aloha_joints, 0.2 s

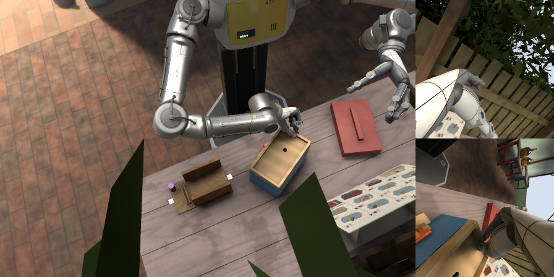R joints 72 40 -88 113 -118 32 127, 459 63 145, 61 30 -73, -64 73 -24, 0, tips 17 39 134, 18 58 136, 7 48 68, -11 47 60. L joints 53 72 -34 136 32 -53 136, 623 151 593, 42 -85 -30, -91 -40 -13, 104, tips 9 10 133, 25 -112 135, 6 -113 135, -11 -113 131. Torso joints 810. Base. Camera 1016 -275 1405, -45 0 -90, 22 97 -11
[0.933, 1.253, -0.600, 2.369, 0.560, -0.921, 2.379, 1.00, 0.009, 0.010, 0.133, 0.025, -0.112, 0.135, 0.006, -0.113, 0.135, -0.011, -0.113, 0.131, 1.254, 0.696, -1.535, 1.969, -2.061, 0.559, 2.210, 0.00, 0.017, 0.039, 0.134, 0.018, 0.058, 0.136, 0.007, 0.048, 0.068, -0.011, 0.047, 0.060, 0.810, 0.000, 0.000, 0.000]

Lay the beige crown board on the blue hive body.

[0.933, 1.253, -0.600, 2.369, 0.559, -0.921, 2.379, 1.00, 0.009, 0.010, 0.133, 0.025, -0.112, 0.135, 0.006, -0.113, 0.135, -0.011, -0.113, 0.131, 1.249, 0.694, -1.535, 1.968, -2.070, 0.563, 2.211, 0.00, 0.020, 0.072, 0.119, 0.024, 0.026, 0.119, 0.007, 0.048, 0.069, -0.011, 0.047, 0.060, 0.811, 0.000, 0.000, 0.000]
